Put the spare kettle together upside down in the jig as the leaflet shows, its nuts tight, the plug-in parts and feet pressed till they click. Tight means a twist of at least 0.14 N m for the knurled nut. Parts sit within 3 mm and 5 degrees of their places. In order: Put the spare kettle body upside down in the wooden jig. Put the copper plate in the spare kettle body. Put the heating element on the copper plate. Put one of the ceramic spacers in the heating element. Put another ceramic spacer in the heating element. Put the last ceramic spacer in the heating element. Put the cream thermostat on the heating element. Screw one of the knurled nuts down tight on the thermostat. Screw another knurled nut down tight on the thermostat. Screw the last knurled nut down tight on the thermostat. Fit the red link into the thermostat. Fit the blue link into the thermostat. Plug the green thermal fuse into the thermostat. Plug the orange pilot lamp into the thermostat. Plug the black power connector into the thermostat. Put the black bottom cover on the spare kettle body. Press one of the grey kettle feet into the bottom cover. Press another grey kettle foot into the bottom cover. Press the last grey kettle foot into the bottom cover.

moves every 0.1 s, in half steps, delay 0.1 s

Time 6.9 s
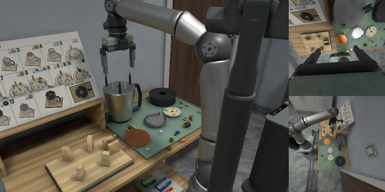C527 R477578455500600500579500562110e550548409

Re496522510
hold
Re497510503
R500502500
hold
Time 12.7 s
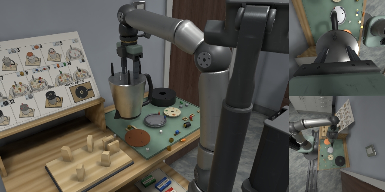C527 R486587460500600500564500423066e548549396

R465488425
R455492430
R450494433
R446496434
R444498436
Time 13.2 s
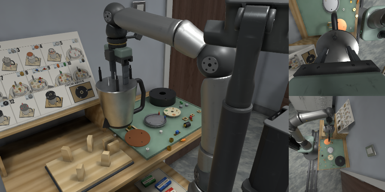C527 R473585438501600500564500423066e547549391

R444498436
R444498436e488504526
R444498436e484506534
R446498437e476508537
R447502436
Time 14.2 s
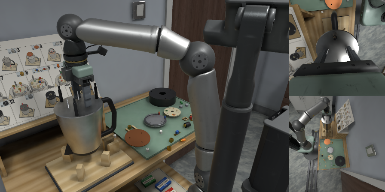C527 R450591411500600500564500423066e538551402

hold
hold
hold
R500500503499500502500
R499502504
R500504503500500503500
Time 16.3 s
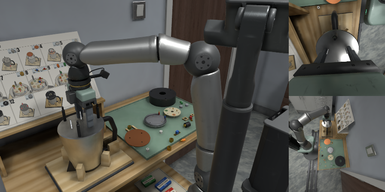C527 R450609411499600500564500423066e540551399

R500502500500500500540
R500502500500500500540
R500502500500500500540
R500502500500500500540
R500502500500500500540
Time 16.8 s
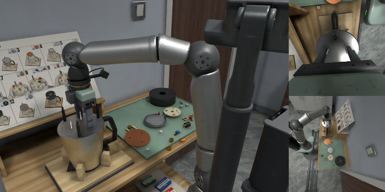C527 R449609411500600500564500423083e540551400

R501500498500500500511
R500496500
R500484500
R500466500500498500500e502500504
R504436501500492500500e502500504
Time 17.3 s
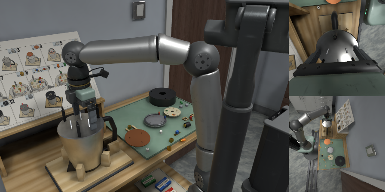C527 R450605411499600500565500424110e540551400

R512420505500480500500e504500501
R523444504500458500500
R535478509498440499500
R538500511498430499500
R539510510498428499500
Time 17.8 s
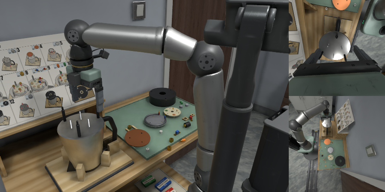C527 R457594413500600499591500458110e544549394

R539514510501430498500
R541514511501430498500
R539512510500428497500
R538512511498428499500
R538514511500430500500
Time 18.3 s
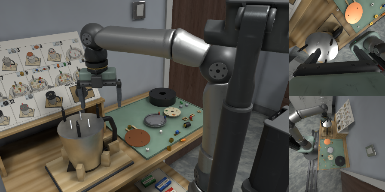C527 R466597416501600499598499519110e548548378

R539514510501430498500
R539514510501428498500
R538514511501428498500
R536518513501430498500
R535522517501430498500
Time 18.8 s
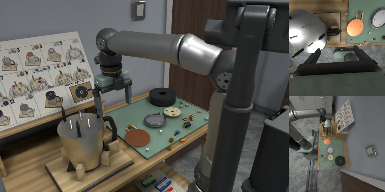C527 R478602419502600501559498581110e552549368

R533528520501428498500
R527534524501428498500e509502489
R523544528503430500500
R521552531503430500500
R515560537501430498500
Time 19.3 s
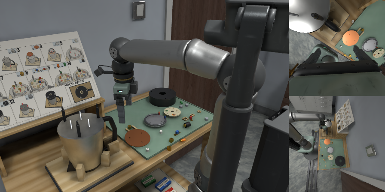C527 R485611425501600503501497600110e555549367

R512570545503430500500
R508578549502428501500
R505582549502430501500
R503588545503438500500
R504584535503450500500
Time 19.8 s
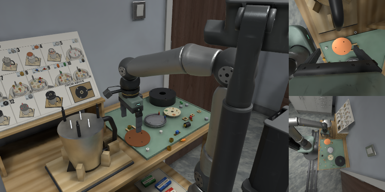C527 R487633438498600504438496578110e552548379

R501566520502470501500
R501542508
R502520501502498501500
hold
hold
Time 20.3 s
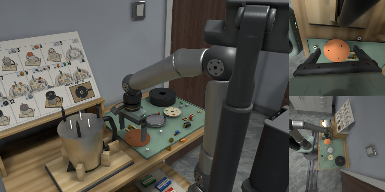C527 R488646442497600504424495565110e550548384

hold
R501498498501494498500
R504498498501482498500
R508496497501468498500
R511494496504454498500
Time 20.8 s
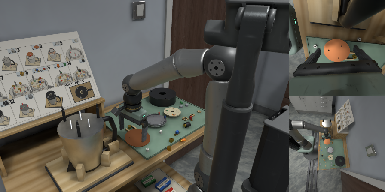C527 R489645441497600505416495554110e551548383

R514492493506442500500
R515492495506438500500
R515494495506440500500
R512498495506448500500
R508506497504464501500
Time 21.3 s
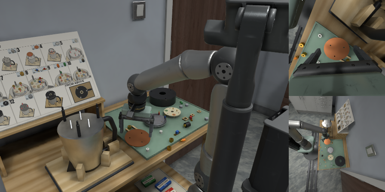C527 R492644440494600508400494506110e555548377

R505514497502482501500
R503510500500492500500
hold
R500500500
hold
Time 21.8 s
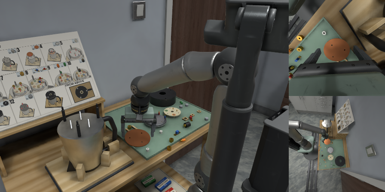C527 R493645439493599508401493492110e555548377

R500502500
R500510500
R501518498
R501526498
R500530503
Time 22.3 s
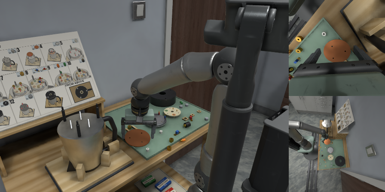C527 R494649439493599508401493492110e554548378

R500530503
R499524504
R499514510
R500506513
hold
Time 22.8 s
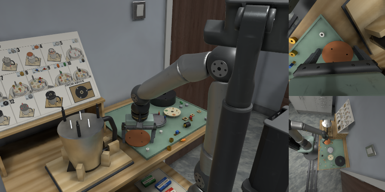C527 R493655441493599508401493492110e552548383

hold
hold
R500500500503500500460
R500500500503500500460
R500498500500500500460
hold
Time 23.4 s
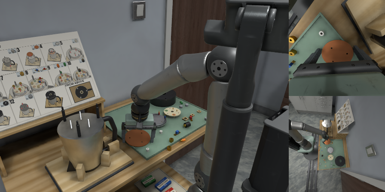C527 R493655442493599509400494492110e552548382

R500500500500500500460
R499500502500500500490
R499492502500500500490
R500476500500500500490
R498448499500502500500
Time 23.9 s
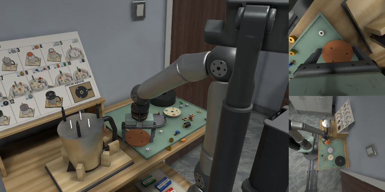C527 R493653442493599509400494493108e553548381

R494418500500504500500
R486396501500506500500e510502464
R477382502500512500500
R466378502498516499500
R458380503498520499500
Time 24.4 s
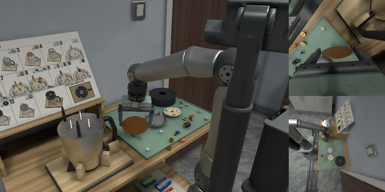C527 R489627442494599509400494500108e555548374

R455384503498522499500
R453384502497524500500
R451384502497524500500
R450384499500526500500
R444394486498536499500
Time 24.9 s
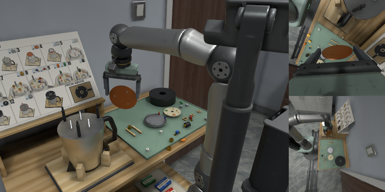C527 R477594442497600508403495522108e549548385

R432410465497550500500
R425438449494560500500
R427470432494566500500
R429498423494570500500
R433514418496570502500
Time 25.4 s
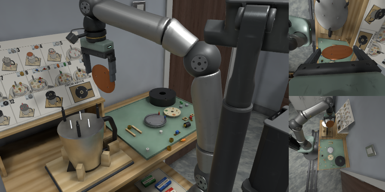C527 R458577429501600505428497570108e536551398

R436528418495570503500
R439542418495568503500
R450562433496556502500
R469582460497534503500
R487580484499516502500
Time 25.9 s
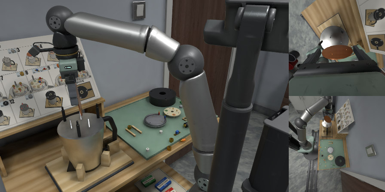C527 R442589409501600501479500598108e529553397

R498556496
R500532500
R503520503500500500490
R503508503500500500460
R503500500500498500460
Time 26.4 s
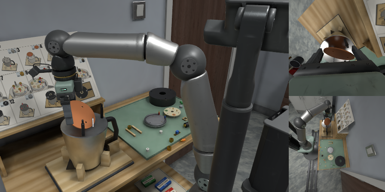C527 R441600408500600500484499599069e530552397

R500502500500500500460
R500502500500502500460
R499504502500502500468
hold
R500510516
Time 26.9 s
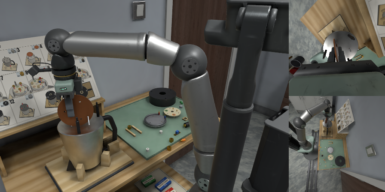C527 R441599406500600498483502599005e530552397

R500510516506502500540
R500510516506504500540
R500510513506504500540
R502500501504500501519
hold
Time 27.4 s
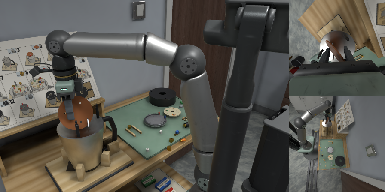C527 R441600408500600500484500599060e530552397

hold
hold
hold
R500498500
R500498500500498500500
R501498498501496498500
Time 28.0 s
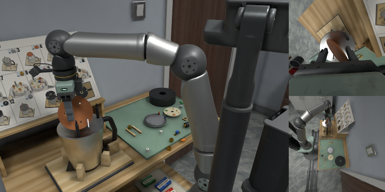C527 R441600408500600500483500599060e530552397

R503496500501496498500
R503496500500494500500
R503496500498494499500
R501496498500494497500
R501496498501492498500
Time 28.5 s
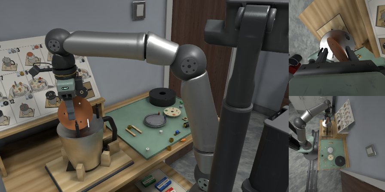C527 R442599407501600500477500597060e530552397

R503494500501492498500
R503494500501492498500
R503496500501494498500
R503496500501494498500
R502496501500492497500
